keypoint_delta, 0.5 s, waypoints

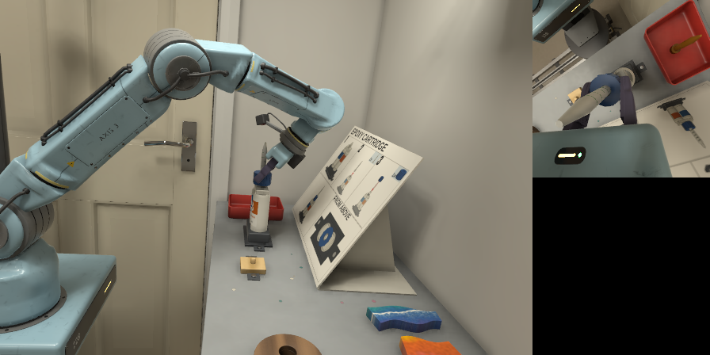R 16 215 839, -57 81 16, 26 -1 97, 38. Camera 1222, 2 26 97, 100 -9 0

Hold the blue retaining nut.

R470501442556500633617501555
